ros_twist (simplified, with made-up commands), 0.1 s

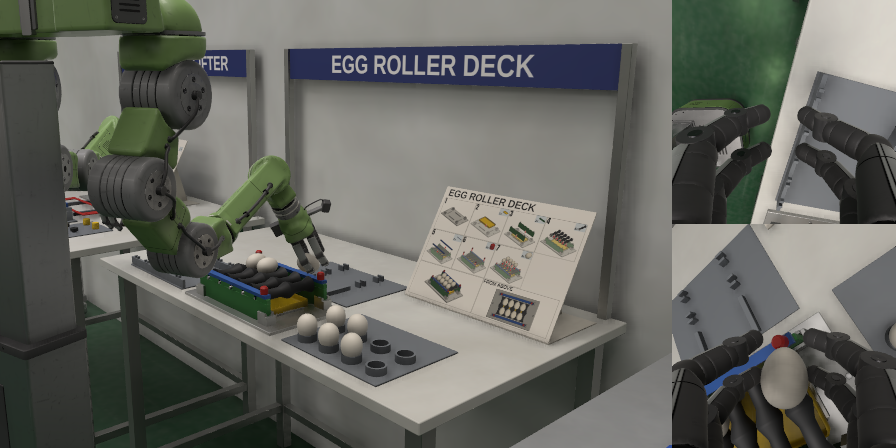R 539 -170 988, 56 -7 -83, -64 -67 -37, 32, tips 18 -24 147, 18 24 147, -18 27 148, -18 -27 148. L 517 474 988, 0 0 -100, 100 -5 0, 22, tips 18 18 147, 18 -19 147, -18 -19 147, -18 19 146. Base. Camera -735 -1071 1434, 81 54 -23, 55 -83 0

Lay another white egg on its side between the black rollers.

right_twist: {linear: {x: 0.030, y: 0.189, z: -0.004}, angular: {x: -0.65, y: -0.89, z: 0.35}}
right_gripper: {position: 0.032}
right_thumb: {thumb_x: 0.000, thumb_y: 0.000, thumb_z: 0.000}
right_index: {index_x: 0.000, index_y: 0.000, index_z: 0.000}
right_middle: {middle_x: 0.000, middle_y: 0.000, middle_z: 0.000}
right_ring: {ring_x: 0.000, ring_y: 0.000, ring_z: 0.000}
left_twist: {linear: {x: 0.000, y: 0.000, z: 0.000}, angular: {x: 0.00, y: 0.00, z: 0.00}}
left_gripper: {position: 0.022}
left_thumb: {thumb_x: 0.000, thumb_y: 0.000, thumb_z: 0.000}
left_index: {index_x: 0.000, index_y: 0.000, index_z: 0.000}
left_middle: {middle_x: 0.000, middle_y: 0.000, middle_z: 0.000}
left_ring: {ring_x: 0.000, ring_y: 0.000, ring_z: 0.000}
cmd_vel: {linear: {x: 0.000, y: 0.000}, angular: {z: 0.00}}
